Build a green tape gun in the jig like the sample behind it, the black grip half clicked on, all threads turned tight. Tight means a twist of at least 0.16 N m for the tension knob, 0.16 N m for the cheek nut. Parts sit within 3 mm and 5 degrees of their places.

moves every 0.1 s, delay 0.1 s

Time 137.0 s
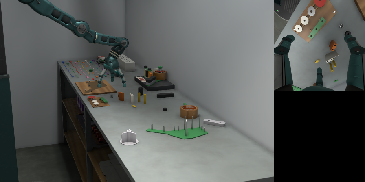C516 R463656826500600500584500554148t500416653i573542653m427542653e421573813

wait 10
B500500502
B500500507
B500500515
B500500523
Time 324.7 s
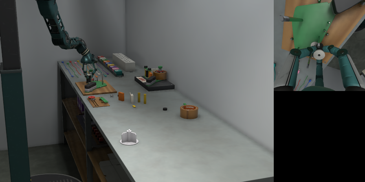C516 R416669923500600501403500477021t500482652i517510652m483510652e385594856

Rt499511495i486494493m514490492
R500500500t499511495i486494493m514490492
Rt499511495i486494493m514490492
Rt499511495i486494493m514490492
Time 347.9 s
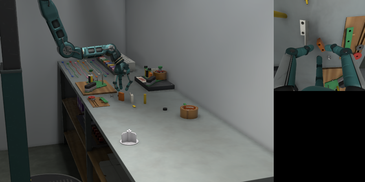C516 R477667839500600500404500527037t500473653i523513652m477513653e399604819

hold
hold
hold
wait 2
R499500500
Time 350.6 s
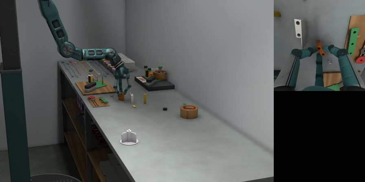C516 R477674839500600500404500527016t500486652i517510653m488507653e400604820

Rt500509496i485492493m511494494
hold
hold
hold
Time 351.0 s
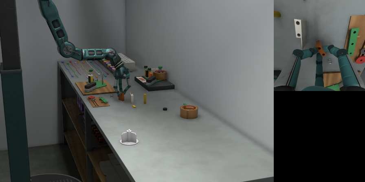C516 R477674839500600500404500527012t500488651i517510654m490506651e400604820

R500495500
R499490501
R494490508500501500500
R488492516500503500500
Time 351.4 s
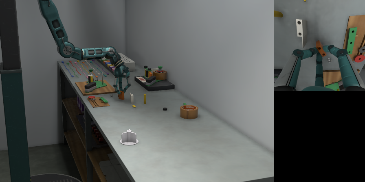C516 R476671840500600500404500528012t500489651i517510654m490506651e399604820

R480492529499506501500
R472490539499507501500
R467488547499508501500
R464487550499509502500
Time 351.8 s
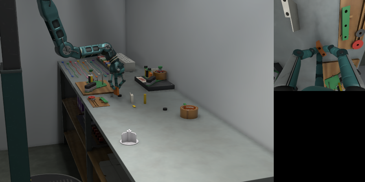C516 R465667855499600499407500537012t500489651i517510654m490506651e395604824

R463486552499510502500
R463486552499510502500
R463487552499510502500
R463487552499510502500
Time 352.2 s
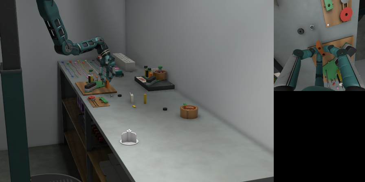C516 R449661876498600497413499550012t500489651i517510654m490506651e394602835

R462486552499510502500
R462486552499509502500
R464487550499509502500
R467489546499508503500
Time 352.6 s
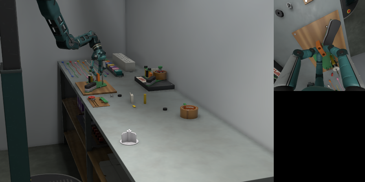C516 R433655898496600496421499561012t500489651i517510654m490506651e394595851

R475497534500506502500
R485506521500504501500
R493514509
R498517503501501501500
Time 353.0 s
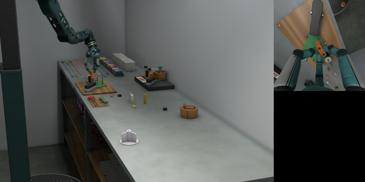C516 R425657908494600495425499566012t500489651i517510654m490506651e393588861

R500515499
R501509499
R501505500
hold
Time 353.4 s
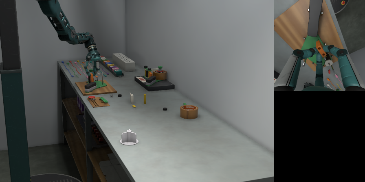C516 R425662908493600496425497567012t500489651i517510654m490506651e394587862

hold
R500500500
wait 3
R501501500
R501502500500501501500
hold
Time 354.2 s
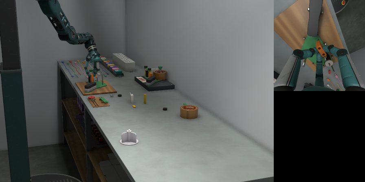C516 R426662908493600496425497567012t500489651i517510654m490506651e394587863

R500501500499501501500
R500502499499500501500
R500503499500500501500
R500504499
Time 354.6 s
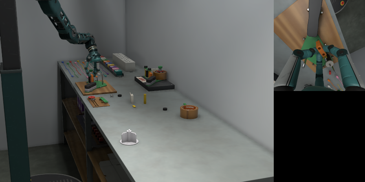C516 R426663908491600496426497567012t500489651i517510654m490506651e395586863

R500504500
R501505501
R500507500
R500510500
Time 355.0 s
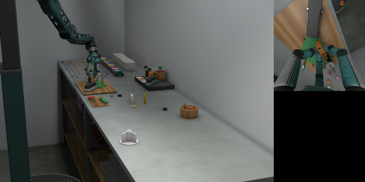C516 R426665908491600496426496567012t500489651i517510654m490506651e395585865

R500512500
R500510500
R500506500
hold
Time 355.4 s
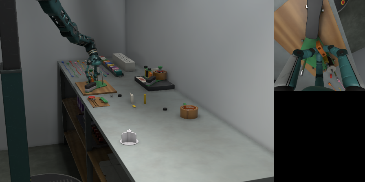C516 R426669908491600496426496567012t500489651i517510654m490506651e397582867

hold
hold
Rt500504498i487492494m506496496
Rt500497499i494496496m499500498
Rt500489501i501501498m491505501
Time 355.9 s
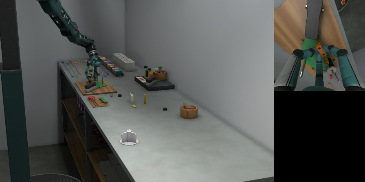C516 R426670908491600496426496567012t500488651i517510654m490506651e397581867

Rt500488501i504502499m489506502
Rt500489502i504502500m489506502
Rt500495501
Rt500499500m498501500
